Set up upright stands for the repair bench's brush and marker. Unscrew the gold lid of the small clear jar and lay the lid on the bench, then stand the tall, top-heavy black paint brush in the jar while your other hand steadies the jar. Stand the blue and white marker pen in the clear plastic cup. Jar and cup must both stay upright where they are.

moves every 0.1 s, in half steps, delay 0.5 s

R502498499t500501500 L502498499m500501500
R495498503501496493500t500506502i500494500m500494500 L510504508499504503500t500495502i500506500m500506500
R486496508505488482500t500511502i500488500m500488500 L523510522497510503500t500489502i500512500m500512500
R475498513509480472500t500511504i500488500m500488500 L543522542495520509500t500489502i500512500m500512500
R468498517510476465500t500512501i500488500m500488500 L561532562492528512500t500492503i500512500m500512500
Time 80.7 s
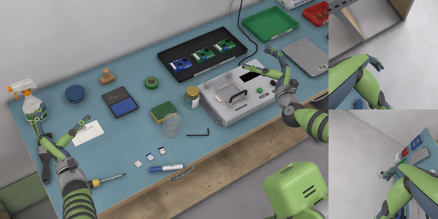C553 R583724475429497570570511571118t515472641i523610644m506610644e652693343 L429726413518486597598511483118t515527641i523390644m506390644e475689282

R464500519511474462500t500510500i500489500m500489500 L577540577491534515500t500492500i500505500m500505500
R461502520512472459500t500505498i500495500m500495500 L583548585490538516500t500495499i500505500m500505500
R461506520512470459500t500503499i500496500m500495500 L587552588490538516500t500495498i500503500m500503500
R461508520512472459500t500509505i500492500m500495500 L587554588490540516500
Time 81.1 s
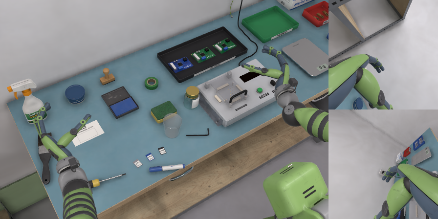C553 R582724476426500568567506574105t515481643i523601644m506602644e652693344 L431727415521488597597512480106t515519643i523399644m506399644e474689283

R461512520512472459500t500496500i500498500m500498500 L588556587490540516500
R460516518511472457500t500500497 L588558587488538517500t500497502i500503500m500502500
R458518519511470457500 L586560586488538517500t500488503i499510499m500506499
R458522519512470459500 L588560587490538516500t500498500i500502500m500501500
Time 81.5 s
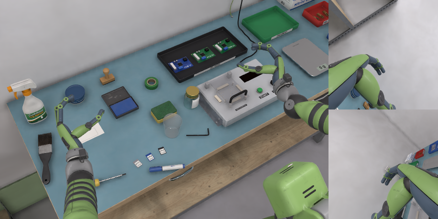C553 R575725478419513557555488582084t515491644i523590644m506591644e653693349 L444734427540495592591518462088t515511644i523407644m506407644e470690292

R458526519514472458500t500503499 L586562586490538516500t500490501i500506500m500503500
R458530519514472458500t500503500 L586566586490538516500t500505497i501494500m500496500
R457532517514472458500t500513503i499490499m500495499 L585566584490536516500m500497500
R457534517512472459500t500528505i499481497m500490498 L585568584490536516500i500494500
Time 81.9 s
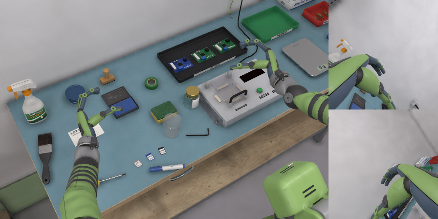C553 R568728481415529544537471588084t515489645i523587644m506588644e654693356 L459744441558505581578523442083t515509646i523411644m506410644e464694306

R456538518511472457500t500498499i500503500m500501500 L584568582491536515500e497556605
R456542518512472459500t500489497e483504563 L581570581491534515500
R456546518512472459500e470498560 L581572580491534513500
R457548516512472459500e443484548 L581570580491534513500
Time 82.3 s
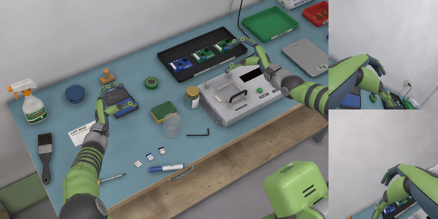C553 R561734484418546534514459590080t515493644i523588644m506588644e654694365 L473755455574515566562525425077t515505645i523413644m506411643e459700321

R457550516512472459500e414472537 L580572578491532515500
R454556515512472459500 L581574580491532515500
R454562515511472457500 L581578580490532516500
R452568515511472457500 L581580580490534516500
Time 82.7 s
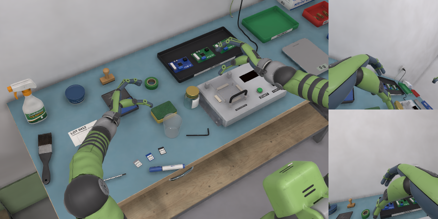C553 R555741487425562525489452587075t515496644i523587644m506587643e652695375 L487767468584525549543525413084t515508643i523410644m506409643e458709338

R452572515511472457500 L580582578491532515500
R451574514511472457500 L579580576491532513500
R451578514511472457500 L571572569492528512500
R450580512512470459500 L560558554493522510500
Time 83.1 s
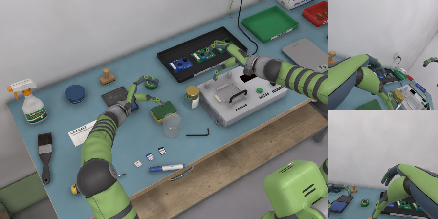C553 R548750490437576519466452580079t515494644i523588644m506588643e641691382 L500779480589534531524523406084t515508643i523410644m506409643e461720355

R453580513513472461500 L544542537497516508500
R458574510510476465500
R467558509507482472500
R479534503 L504500500500500500500
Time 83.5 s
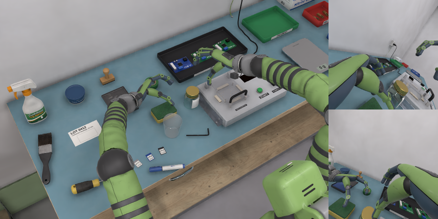C553 R541763492454588516443458570079t515494644i523588644m506588643e620688387 L513793492590542512504518402084t515508643i523410644m506409643e470736373

R491514500503494492500
L501498497
hold
hold
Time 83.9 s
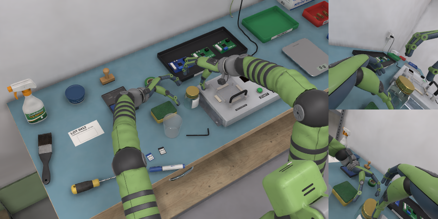C553 R535776495472595516425468558079t515494644i523588644m506588643e601689392 L519800498589546503495516401084t515508643i523410644m506409643e478750383

hold
hold
R498494496 L499496494
R497494495 L499494494
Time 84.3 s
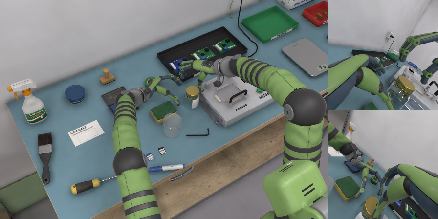C553 R533779495476596516421471554079t515494644i523588644m506588643e596691394 L520800499589546503495516401084t515509643i523410644m506409643e479750383

hold
R500496496
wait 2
L515502489
R502496495 L534506482500498500500
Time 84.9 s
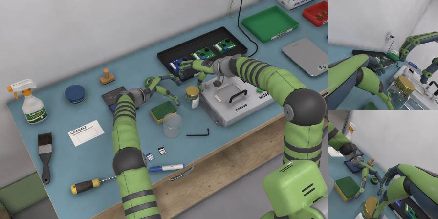C553 R533779495476596516421471554079t515494644i523588644m506588643e596691394 L520800498589546503495516401084t515509643i523410644m506409643e479750383

R506496493 L554512473
R507496492 L565518470
L565526470500498500500
R504498494 L561528474
R505498496 L550524479
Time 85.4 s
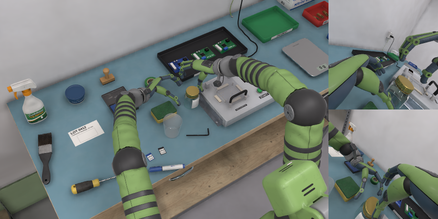C553 R533779495476596516421471554079t515494644i523588644m506588643e596691394 L521800498589546503495516401084t515508643i523410644m506409643e479749383

R505498496 L539520484
R505496496 L524512489
L512506492
R500496496
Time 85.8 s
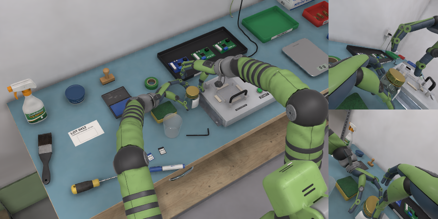C553 R534779494476596516421471555079t515494644i523588644m506588643e597690394 L530804494589546504496516401084t515509643i523410644m506409643e480744381

Lt500497500i500503500m500503500
Lt500495501i500505500m500505500
Lt500495501i500505500m500505500
Lt500495501i500505500m500505500
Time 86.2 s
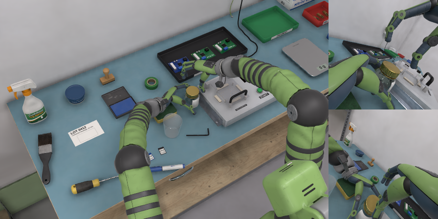C553 R535779494476596516421471554079t515494644i523588644m506588643e598690393 L536807492589546504496516401084t515509643i523410644m506409643e481743381

Lt500495501i500505500m500505500
Lt499500500i500505500m500499500
Lt500484503i499510499m500505499
Lt501465504i498521496m500512497
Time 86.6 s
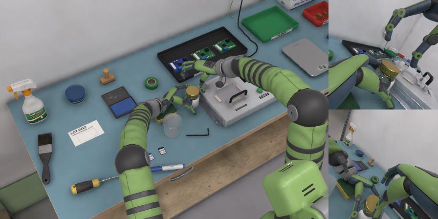C553 R535779494476596516421471554079t515494644i523588644m506588643e598690393 L537807492589546504496516401076t515504644i523413644m506413644e481743381

Lt502448501i498530492m500518496
Lt502452500i498531492
L499502498t502454498i498533491m500521495
Lt503456498i497533491m500522495
hold
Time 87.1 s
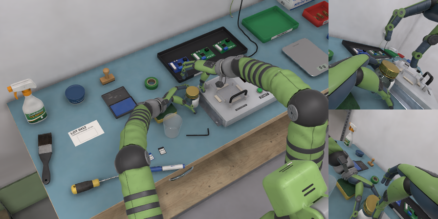C553 R535779494476596516421471554079t515494644i523588644m506588643e598690393 L537807491589546504496516401068t515500645i523417644m506415644e481743381

hold
R499522498t500499500m500501500
R498546501e479512521
R498566501
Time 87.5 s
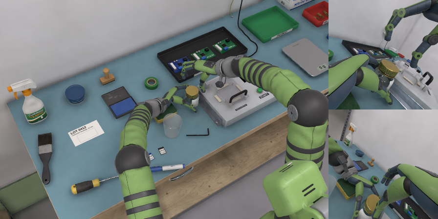C553 R535778494476596516421471554079t515494644i523588644m506588643e598690393 L537807491589546504496516401062t514493647i524417644m506414644e481743381

R498572501
R497564499
R500554500
R499534498
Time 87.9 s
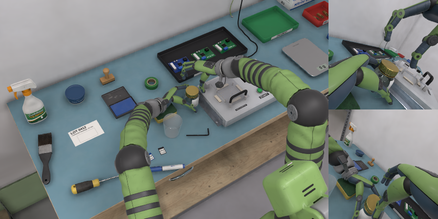C553 R535780494476596516421471554080t515494644i523588644m506588643e598690393 L537807492589546504496516401062t515493648i524417644m506414644e481743381

hold
Lt504456498
Rt500502500i500497500m500497500
Rt500504500i500495500m500495500
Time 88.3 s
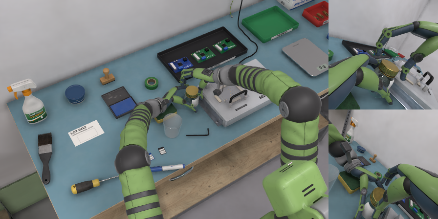C553 R535791494476596516421471554080t515493644i523588644m506589643e594693398 L537807492589546504496516401062t515493648i524417644m506414644e481743381

Rt500505501i500495500
R501500497t500501500i500495500m500495500
Ri500495500m500495500
Ri500495500m500495500 Lt503457499i497533492
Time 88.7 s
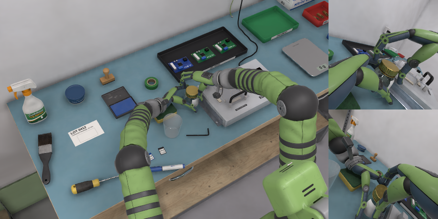C553 R535794495476596517421470554080t515493644i523588643m506589643e593694400 L537807492589546504496516401062t516493647i524417644m506414644e481744381

Ri500495500m500495500
Ri500495500m500495500
Rt500499500i500496500m500495500
Ri500501500m500495500
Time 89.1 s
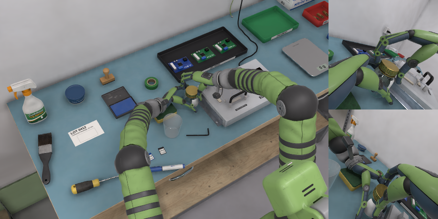C553 R535795495476596516421471554070t515497644i523582643m506583643e593694400 L537807492589546504496516401062t516493647i524417644m506414644e481744381

Rt500508502i500496500m500498500
Rt500527504i499484496m500494498
Rt501545503i498473492m500488496
Rt502549501i497470490m500484495
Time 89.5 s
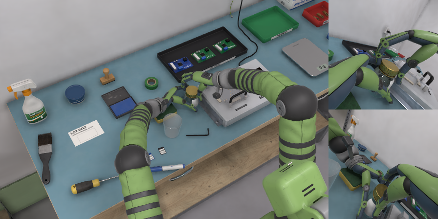C553 R535795495476596516421471554064t515497644i523576644m506576643e593694400 L537807492589546504496516401061t516492648i524417644m506414644e481743381

Rt502548499i497467488m500480493
hold
hold
Rt501523502i497483496m500490498
Rt500500501i499500500m499500500 Lt501460498m499521496
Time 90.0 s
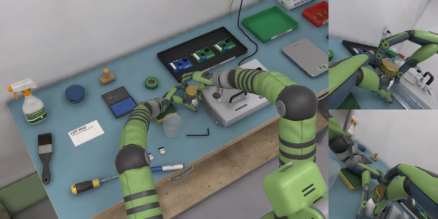C553 R535795494476596516421471554056t515504647i523575644m506576644e593694400 L537807492589546504496516401060t516491648i524417644m506414644e481743381

Rt500499500i499501500m500501500
Rt500499500i500502500m500502500
Rt500499500i500502500m500502500
Rt500499500i500502500m500503500
R500498500t500492498i500510500m500509500
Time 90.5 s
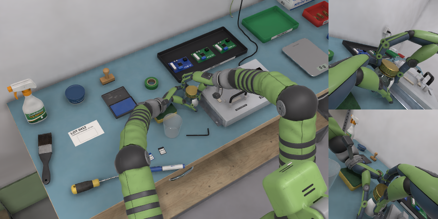C553 R535795495476596516422471555055t515505647i524575644m506576644e593694400 L537807492589546504497516401060t517491648i524417644m506414644e481743381

R503498503t500490496i500509500
R503498503t500487497i499495500m500494500
Ri499495500m500495500
Ri500495500m500495500
Ri500495500m500495500
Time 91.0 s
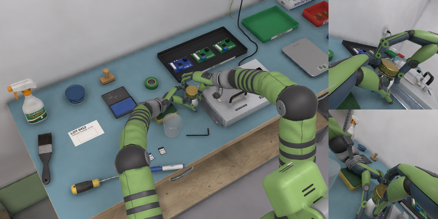C553 R535795495476596516421471555062t515501647i524578644m506579644e593694400 L537807492589546504496516401062t516493648i523417644m506414644e481743381

Rm500495500
Ri500494500m500495500
Rt500505501i500497499m500499499 Lt502460499
R501498497t500519504i499488497m500494498
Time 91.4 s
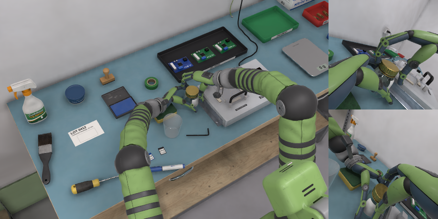C553 R535795495476596516421471554075t515489644i523579644m506578644e593694401 L537807492589546504496516401062t515493648i523417644m506414644e481743381

Rt501536506i498478494m500489496
Rt502547503i497471490m500485495
Ri497472490
Rt502540501i497470490m500485495
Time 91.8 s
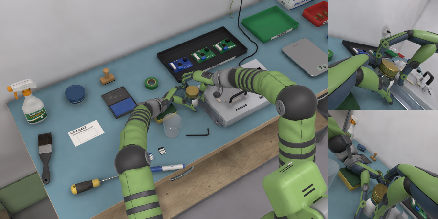C553 R535795495476596516421471554072t515487644i523575644m506574644e592694401 L537807492589546504496516401062t515493648i524417644m506414644e481743381

Ri497470489
Ri496470489
hold
hold
R499498498501494502500
